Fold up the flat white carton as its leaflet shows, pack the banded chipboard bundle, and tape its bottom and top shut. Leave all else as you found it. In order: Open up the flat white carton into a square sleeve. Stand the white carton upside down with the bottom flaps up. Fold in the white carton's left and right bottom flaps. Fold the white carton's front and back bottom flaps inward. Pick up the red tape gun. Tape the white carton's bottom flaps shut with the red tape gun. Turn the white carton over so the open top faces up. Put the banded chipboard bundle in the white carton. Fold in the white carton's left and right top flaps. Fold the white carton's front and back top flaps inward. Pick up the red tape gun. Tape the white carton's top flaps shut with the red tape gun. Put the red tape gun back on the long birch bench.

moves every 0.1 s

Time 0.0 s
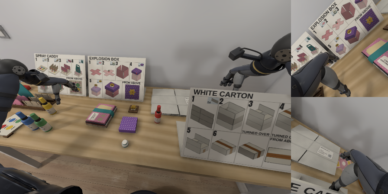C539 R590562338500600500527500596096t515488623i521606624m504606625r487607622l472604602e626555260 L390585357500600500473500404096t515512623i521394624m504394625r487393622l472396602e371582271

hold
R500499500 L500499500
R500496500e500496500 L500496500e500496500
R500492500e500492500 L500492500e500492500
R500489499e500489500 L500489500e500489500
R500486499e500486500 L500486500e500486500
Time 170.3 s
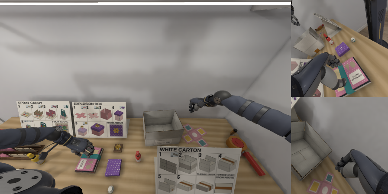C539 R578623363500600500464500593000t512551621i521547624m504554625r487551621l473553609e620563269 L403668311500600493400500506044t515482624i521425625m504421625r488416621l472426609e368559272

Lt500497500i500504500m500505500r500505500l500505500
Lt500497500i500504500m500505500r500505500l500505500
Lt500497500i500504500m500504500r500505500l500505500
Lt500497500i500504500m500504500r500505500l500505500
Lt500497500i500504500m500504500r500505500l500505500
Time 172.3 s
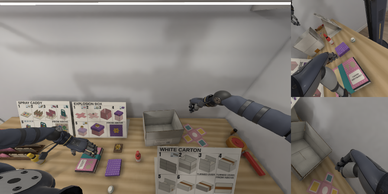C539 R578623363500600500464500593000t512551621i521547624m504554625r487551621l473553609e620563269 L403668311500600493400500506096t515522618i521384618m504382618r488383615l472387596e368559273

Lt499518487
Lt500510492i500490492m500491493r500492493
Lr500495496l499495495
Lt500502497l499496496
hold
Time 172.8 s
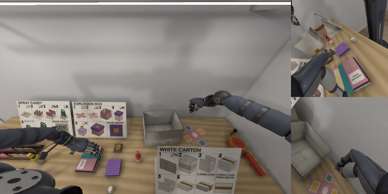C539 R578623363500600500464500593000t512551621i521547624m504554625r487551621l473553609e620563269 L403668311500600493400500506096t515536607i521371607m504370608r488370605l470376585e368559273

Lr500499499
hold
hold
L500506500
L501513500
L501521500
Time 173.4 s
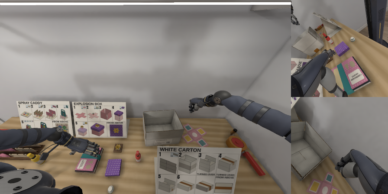C539 R578623363500600500464500593000t512551621i521547624m504554625r487551621l473553609e620563269 L403670311500600493400500506096t515537606i521371607m504369608r488369604l469375583e368561274

L502526500500499500500
L502528499
L501527499
L501523500
L501516500501499500500
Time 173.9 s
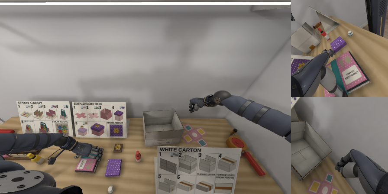C539 R578623363500600500464500593000t512551621i521547624m504554625r487551621l473553609e620563269 L404684311500600492400500505096t515537606i521371607m504369608r488369604l469375583e371571279

L501508500
hold
hold
hold
Lt500495505i500505504m500505504r500505505l501504505
hold
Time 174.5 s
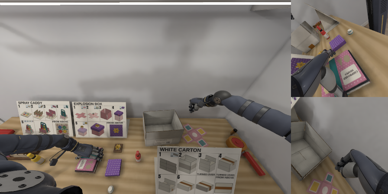C539 R578623363500600500464500593000t512551621i521547624m504554625r487551621l473553609e620563269 L404687311500600493400500504096t515536607i521372608m504370609r488370605l470376584e372572279

Li500504504m500505504r500505504
Lt500497503i500504504m500505504r500506504l501503503
Li500504504m500504504r500506504l501503503
Lt500497502i500506504m500504504r500505504l501503503
Lt500497502i500506504m500505504r500504503l501502502
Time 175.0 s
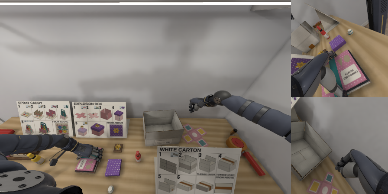C539 R578623363500600500464500593000t512551621i521547624m504554625r487551621l473553609e620563269 L404686311500600493400500504096t515530613i521379615m504378616r488379613l471382591e372572279

Lt500497502i500506504m500506504r500504503l501503503
Lt500497502m500506504r500505503
Lt500497502i500505503m500505503r500504503l500503503
Lt500496502i501500500r500504503l500504503
Lt500496503m500500499r500504503l500504504
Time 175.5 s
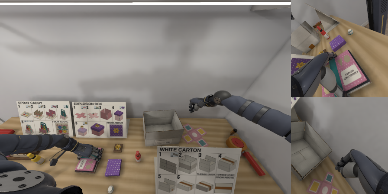C539 R578623363500600500464500593000t512551621i521547624m504554625r487551621l473553609e620563269 L404686311500600493400500504096t515525616i521385619m504385621r488385617l472385594e372572279

Lt500496502i500499499m500499499r500501500l500504504
Lt500496503l500505504
Lt500495502i500503502m500502501r500503501
Lt501482505i500511504m500507502
Lt501467507i499518506m500511503r500505502
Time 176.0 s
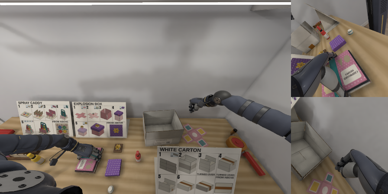C539 R578623363500600500464500593000t512551621i521547624m504554625r487551621l473553609e620563269 L404686311500600493400500504096t515521618i521386619m504385620r488385617l472392600e372572279

Lt501463506i499519505m500512502r500507502
Lm500512502
L499501500t501468506i499516505m500511502
L499499500t500475505i500512504m500509502r500504501
L500494500t500480505i500510504r500503501l499500500
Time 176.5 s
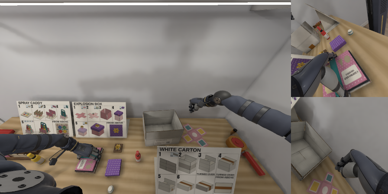C539 R578623363500600500464500593000t512551621i521547624m504554625r487551621l473553609e620563269 L404685312500600493400500505096t515517620i521388620m504386621r488387618l472393601e371571279

L500489500
L500486499t500485503m500508502r500500501l500501501
L501484499t500486503i500510503m500506502r500500501l500502501
L501477500t500485503i500511504m500507502
L500466500499500500500t500483503i500512504m500507502r500503501
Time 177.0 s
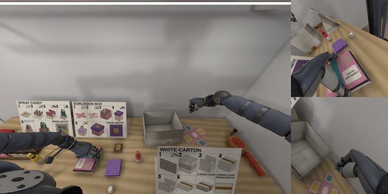C539 R578623363500600500464500593000t512551621i521547624m504554625r487551621l473553609e620563269 L404677311500600493400500504096t515513621i521390621m504390622r488389619l472396602e369565276

L499459499t500480503i500513504m500508502r500503501l500498499
L498456499t500479503i499515504m500509502r500503501
L498455499t499478503m500510502
L498455499t499477503i500516504r500503501l500502501
L499455499499500500500t499475503i500516505m500510502
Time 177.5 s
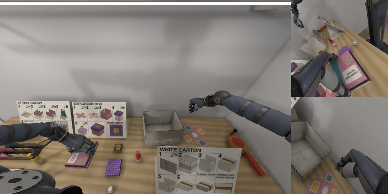C539 R578623363500600500464500593000t512551621i521547624m504554625r487551621l473553609e620563269 L403654311500600493400500504096t515512622i521390621m504390623r488390619l472395602e366550267

L499455499e498480479
L501456500t499473503i500518505m500511502r500504501l500499499e499482480
L504458501
L515467505499499500500t498471503i500520505m500512502r500505502l500498499
L529480512
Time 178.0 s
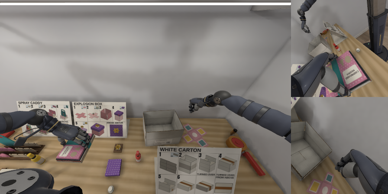C539 R578623363500600500464500593000t512551621i521547624m504554625r487551621l473553609e620563269 L404634311499600492400500504096t516512622i521389622m504390623r488390619l472396602e366540258

L538491515499499500500t498469502i499521505m500513502r500506502
L541497516t498467502r500507502l500501501
L542499516499499499500
L542498516500498499500
L542498516500498500500i500522505r501508502l500502501
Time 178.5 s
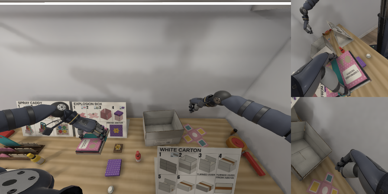C539 R578623363500600500464500593000t512551621i521547624m504554625r487551621l473553609e620563268 L425631319500599490400500502096t515511623i520389621m503390623r487390620l472395602e367550267

L541498516
L541498516500499499500
L542498516500498499500t497468502r501509503l500499499
L542498515
L541497515500499500500
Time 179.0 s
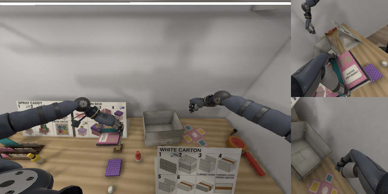C539 R578623363500600500464500593000t512551621i521547624m504554625r487551621l473553609e620563268 L450630329500599489400500499096t515512623i521390621m504390623r488390620l472396602e372566282

L541498515500499500500t497468502i500521505r501510503l500498499
L541498516500498500500
L541498516
L541498515500499499500t497469502r501511503
L542498515500499499500e528514528
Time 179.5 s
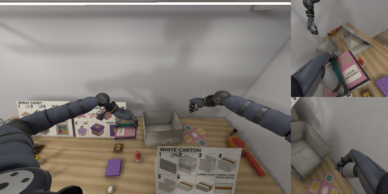C539 R578623363500600500464500593000t512551621i521547624m504554625r487551621l473553609e620563268 L472630338500599488400500497096t515512623i521390622m504390623r488390620l472394601e385579298

L541498515500499500500
L541497516500498500500
L541498515
L541498515r501512503
L541498515500499500500
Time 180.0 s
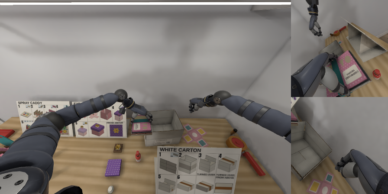C539 R578623363500600500464500593000t512551621i521547624m504554625r487551621l473553609e620563269 L492630346500599487400500495096t515512623i521390622m504390623r488390620l472394601e403585312

L541497516500498499500
L541498516
L541498515501499500500
L541498515500498500500e539498515
L541497515t496470502r501513503e540496513
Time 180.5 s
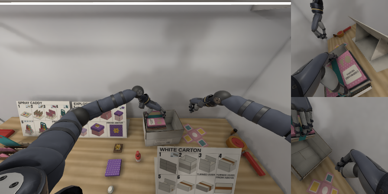C539 R578623363500600500464500593000t512551621i521547624m504554625r487551621l473553609e620563269 L517630355501599486400500492096t515512623i521390622m504390623r488390621l472394601e425587322

L541497515e542496511
L536498513501499500500
L527498511
L517497507500499499500
hold
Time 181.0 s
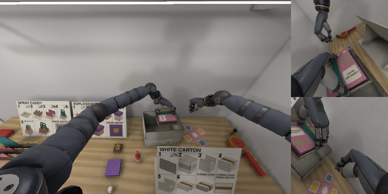C539 R578623363500600500464500593000t512551621i521547624m504554625r487551621l473553609e620563268 L533629362501599486400499490096t515512623i521390622m504390623r488390620l472394601e443585325

hold
L499498499501500500500t496471502m501512501r501514504
hold
hold
Lr500516504
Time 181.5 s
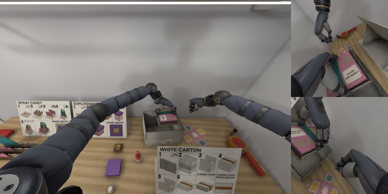C539 R578623363500600500464500593000t512551621i521547624m504554625r487551621l473553609e620563269 L534629362501599486401500490096t515512623i521390622m504390623r488391621l472394601e443585325

hold
L499499499
hold
hold
hold
L500503499
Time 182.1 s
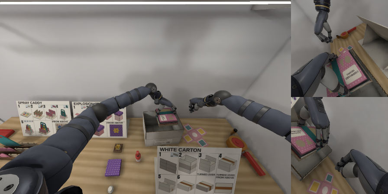C539 R578623363500600500464500593000t512551621i521547624m504554625r487551621l473553609e620563269 L534629362501599486401500490096t515512623i521390622m504390623r487391621l472394601e443585325

L500509498
L500518497500501500500
L501524498
L501529499
L500532499
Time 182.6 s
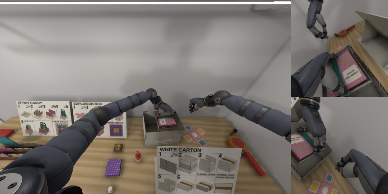C539 R578623363500600500464500593000t512551621i521547624m504554625r487551621l473553609e620563269 L534640361501599486400500491096t515512623i521390622m504390623r487391621l472394601e445590323

L499534499
L500534500
L500534500e509511494
L500534499e510510494
L499533500
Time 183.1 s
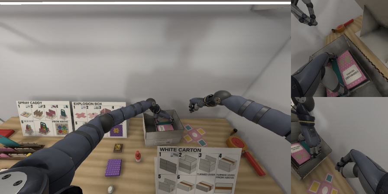C539 R578623363500600500464500593000t512551621i521547624m504554625r487551621l473553609e620563268 L534660361501599486400500491096t515512623i521390622m504390623r487391621l472394601e450598319

L500532499
L500527500
L500521499
L500515500
L500513499
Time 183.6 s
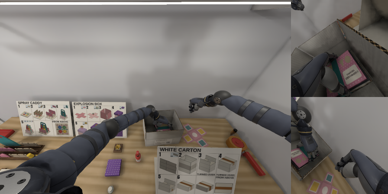C539 R578623363500600500464500593000t512551621i521547624m504554625r487551621l473553609e620563269 L534675361501599486400500491096t515512623i521390622m504390623r487391621l472394601e456603316

L500512500
L500511500
L500508500
L500506500
L499504500
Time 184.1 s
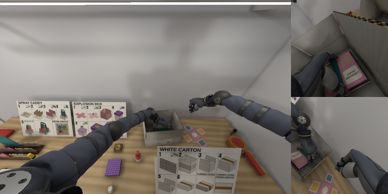C539 R578623363500600500464500593000t512551621i521547624m504554625r487551621l473553609e620563269 L535680361501599486400500491096t515512623i521390622m504390623r487391621l472394601e461604314

hold
hold
hold
L499501500t498486503i500510503m500506501r501508502
Lt501500500i500501500m500501500r500500501
Lt500501500i500498499m500498499r500499499l500498499
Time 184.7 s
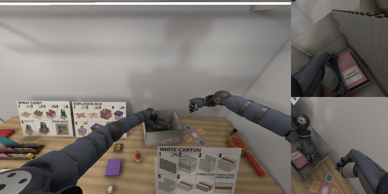C539 R578623363500600500464500593000t512551621i521547624m504554625r487551621l473553609e620563269 L534681361502599487400500491096t514514622i522390622m504390623r488390621l472394601e461604314

Lt500501500i500497498m500497498r500497498l500497498
Lt500502499i500496497m500496497r500497497l500496497
Lt500505498i500492495m500492495r500496497l500493495
Lt500513493i499485489m500485489r500491493l498488490
Lt500517489i499485489r500489491l497485486
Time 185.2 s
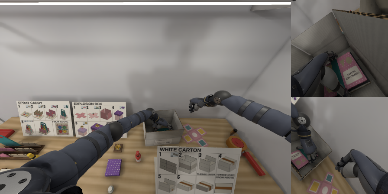C539 R578623363500600500464500593000t512551621i521547624m504554625r487551621l473553609e620563269 L534681361501599486400500491096t515521619i521380615m504380617r488384616l472387596e461604314

Lt501512491i500491493m500491493r500491493l498490491
Lt498505494i500499499m500498499r500493495
Lt500501498i500502502
Lt500500499
hold
hold
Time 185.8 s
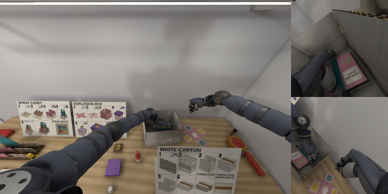C539 R578623363500600500464500593000t512551621i521547624m504554625r487551621l473553609e620563269 L534681361501599486400500491096t515533610i521373610m504373611r488373608l470378586e461604314

L500488500
L500474500
L499459501e475487512
L499449500e475482515
L500445500e478479514
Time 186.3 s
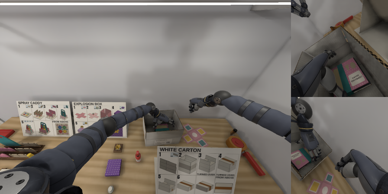C539 R578623363500600500464500593000t512551621i521547624m504554625r487551621l473553609e620563269 L534665361501599487400500491096t515533610i521373610m504373611r488373608l470378586e451599318

L500445499
L500444500
L499446500
L492457499500495500500
L483471497501490501500
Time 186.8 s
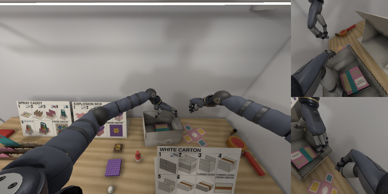C539 R578623363500600500464500593000t512551621i521547624m504554625r487551621l473553609e620563269 L533637361502599487401500488096t515533610i521373610m504373611r488373608l470378586e441589324

L475485496502486501500
L471493496502483501500e462494496
L470498495502482502500
L470498496502481502500
L470499495502481501500
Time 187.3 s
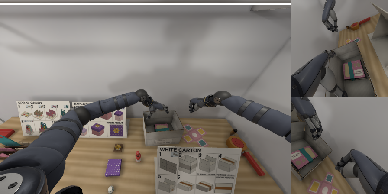C539 R578623363500600500464500593000t512551621i521547624m504554625r487551621l473553609e620563269 L518632359502600492410499457096t515533610i521373610m504373611r488373608l470378586e422586321

L470498495502482501500
L470497495502482502500
L469498496502481502500
L470499496502481502500
L471498496502482502500
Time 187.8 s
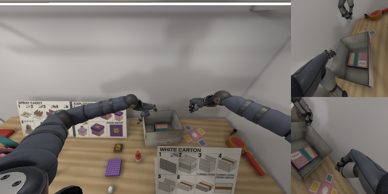C539 R578623363500600500464500593000t512551621i521547624m504554625r487551621l473553609e620563269 L503631357502600497428499431096t515533610i521373610m504373611r488373608l470378586e407586314

L477498496502486502500
L484499497502490501500
L491500499501494501500
hold
L500500500
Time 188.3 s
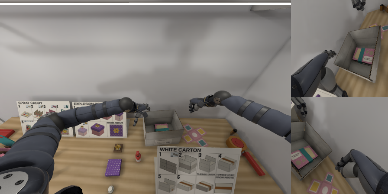C539 R578623363500600500464500593000t512551621i521547624m504554625r487551621l473553609e620563269 L493630356500600500443500418096t515533610i521373610m504373611r488373608l470378586e402586311

hold
hold
Lt500498502i500503502m500502501
Lt501493506i500509507m500506505r500503502l500501502
Lt501486510i500515511m500512509r500507506l500505506
Lt498482511i500516511m500515511r500516511l500509509
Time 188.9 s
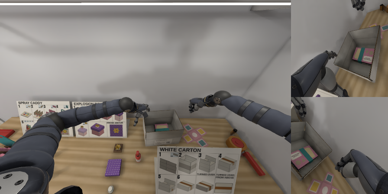C539 R578623363500600500464500593000t512551621i521547624m504554625r487551621l473553609e620563269 L494630356500600500443500418096t515529613i521379615m504376614r488374609l470378587e402586311

Lt500486508i500512507m500510508r499512509l501512511
Lt501492504i500507504m500510506r499508505l502513510
Lt501497501r500507504
Lm500504501
R499503500500499500500 L499501500500499500500t500496501i500508501m500505500r500509502l500504503
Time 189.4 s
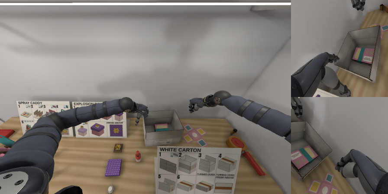C539 R578623363500600500464500593000t512551621i521547624m504554625r487551621l473553609e620563269 L494630356500600500443500418096t515512623i521394624m504393626r487392621l472395602e402586311

R495517501500496500500 L494509500500493500500t500491502i500510502m500505500l500504502
R491532501500493500500 L488518499500485500500t500491501m500505500r500505500
R488540501500491500500 L485523499500482500500i500506500m500505500r500504500l500505502e497509494
R489538502500491500500 L486522499500483500500t500496500m500505500r500505500l499505503
R493523501500494500500 L491513500500489500500t500496500i500504500m500505500r500505500l499506502
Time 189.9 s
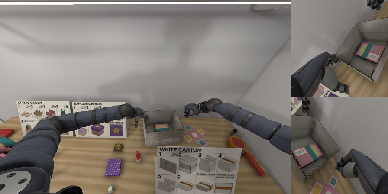C539 R573638364500600500453500588000t512551621i521547624m504554625r487551621l473553609e616572272 L488639355500600500465500406083t515502624i521407625m504401625r487401622l473405607e401589309

R498507500 Lt500495500i500505500m500505500r500505500l500505502
L500500499t500496500i500505500m500505500r500505500l500505502
Lt500495500i500504500m500505500r500505500l500508501
L500500500t500495500i500505500m500505500r500505500l500505500
Li500505500m500505500r500505500l500503499
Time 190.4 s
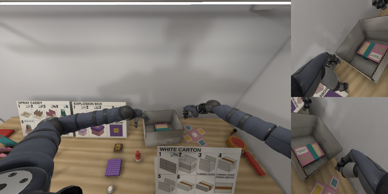C539 R573640364500600500451500587000t512551621i521547624m504554625r487551621l473553609e615573272 L487640355500600500468500405068t515495624i521413625m504409625r487409622l473416610e401590308

L500500501t500496500i500505500m500505500r500505500l500504500
L500500501t500496500i500505500m500505500r500505500l500506500
L500500501t500496500i500505500m500505500r500505500l500506500
Lt500496500i500505500m500505500r500505500l500505500
Lt500496500i500505500m500505500r500505500l500505500
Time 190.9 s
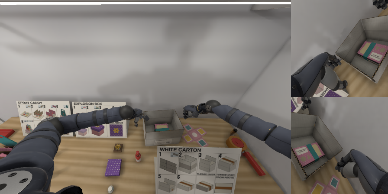C539 R573640364500600500451500587000t512551621i521547624m504554625r487551621l473553609e615573272 L487640356500600500468500405055t515489624i521422625m504417625r487417622l473422609e401590308

Lt500496500i500505500m500505500r500505500l500505500
Lt500496500i500505500m500505500r500505500l500505500
Lt500496500i500505500m500505500r500505500l500505500
Lt500496500i500505500m500505500r500505500l500505500
Lt500495500i500505500m500505500r500505500l500505500
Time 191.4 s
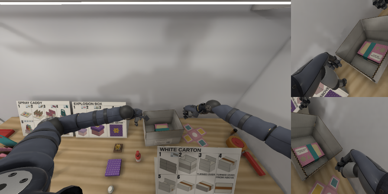C539 R573640364500600500451500587000t512551621i521547624m504554625r487551621l473553609e615573272 L487640356500600500468500405041t515483624i521429625m504425625r488425622l473430609e401590308

Lt500495500i500505500m500505500r500505500l500505500
Lt500495500i500505500m500505500r500505500l500505500
Lt499495500i500505500m500505500r500505500l500505500
Lt499495500i500505500m500505500r500505500l500505500
Lt500495500i500505500m500505500r500505500l500505500
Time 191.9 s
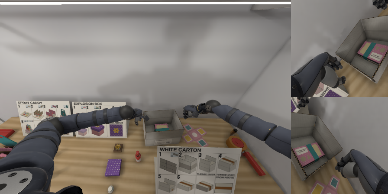C539 R573640364500600500451500587000t512551621i521547624m504554625r487551621l473553609e615573272 L487640356500600500468500405026t515476625i521437625m504433625r488433622l473438609e401590308

Lt500495500i500505500m500505500r500505500l500505500
L500500499t500494500i500506500m500505500r500505500l500505500
Lt500494500i500506500m500505500r500505500l500505500
Lt500494500i500506500m500505500r500505500l500504500
Lt500494500i500506500m500505500r500505500
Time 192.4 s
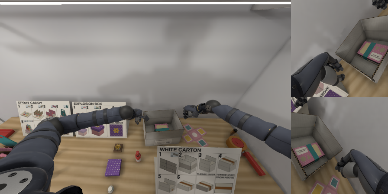C539 R573640364500600500451500587000t512551621i521547624m504554625r487551621l473553609e615573272 L487640356500600500468500405011t515468625i521445626m504440626r488440622l473445609e401590308

Lt500494500m500505500r500505500
Lt500494500m500506500r500506500
Lt500494500m500506500r500506500
Lt500496499i500501499m500501499
Lt501486495i500507497m500503498
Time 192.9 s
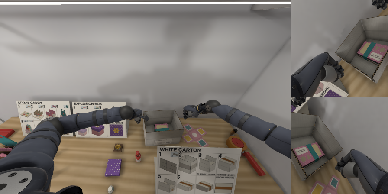C539 R573640364500600500451500587000t512551621i521547624m504554625r487551621l473553609e615573272 L487640356500600500468500405000t515460625i521449626m504448626r487448622l473447609e401590308

Lt503474489i499514494m500506497
Lt505465480i498521490m500510495
hold
R500501500 L500500499m501508496
R500507501500499500500 L500507499t506472483
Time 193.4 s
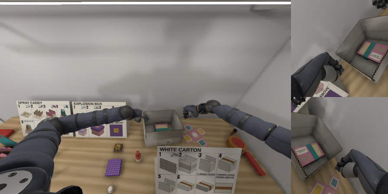C539 R573640364500600500451500587000t512551621i521547624m504554625r487551621l473553609e615573272 L487640356500600500468500405000t513451622i521449626m503450624r487449622l473447609e401590308

R500515503500498500500 L500515499t506473484i498520489
R496518504500496500500 L505518500t506475485i498520490m502507496
R488516503500495500500 L512516501500502500500
R482509500500495500500e492502507 L519509502500504500500t506472484i498521490m501508496
R479500498500495500500 L522501502500505500500t506472483
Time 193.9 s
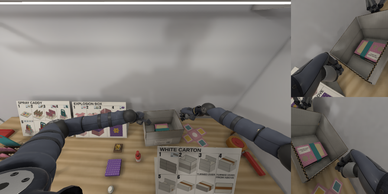C539 R568648365500600500445500584000t512551621i521547624m504554625r487551621l473553609e611577275 L492648356500600500465500406000t514451622i521448626m504450624r487449622l473447609e405594309

R478498497500494500500 L523498501500506500500
R477501497500492500500 L523500501500507500500t506474485i497520490m502507496
R476504497500491500500 L524503501500509499500t506475486i497519491m502507496
R477506497500491500500 L524506502500510499500t506474485
R477509496500490500500 L523509501500510500500t506473483i497519490m500508495
